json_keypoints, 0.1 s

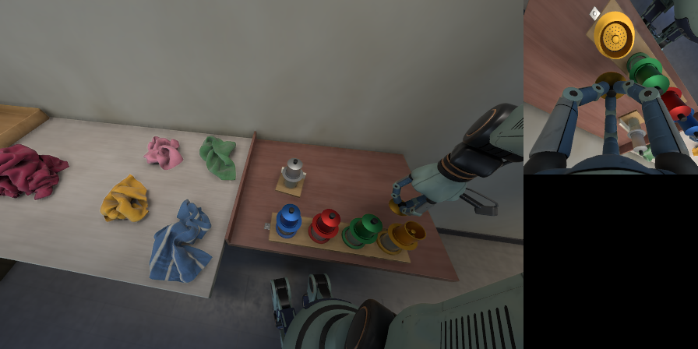R 235 -213 989, 0 1 -100, 0 100 1, 10, tips 0 -11 147, 11 7 147, -13 8 146. Base. Camera 51 203 1426, 60 -6 -80, -10 -100 0
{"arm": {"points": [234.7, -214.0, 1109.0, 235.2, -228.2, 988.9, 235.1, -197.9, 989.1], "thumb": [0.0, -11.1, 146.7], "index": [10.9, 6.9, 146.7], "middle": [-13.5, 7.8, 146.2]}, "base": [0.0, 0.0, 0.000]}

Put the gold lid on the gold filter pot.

{"arm": {"points": [197.2, -230.4, 1112.1, 196.6, -239.9, 992.1, 196.5, -219.9, 992.2], "thumb": [0.0, -2.3, 142.6], "index": [-0.4, -0.1, 140.1], "middle": [-3.0, 1.8, 140.3]}}
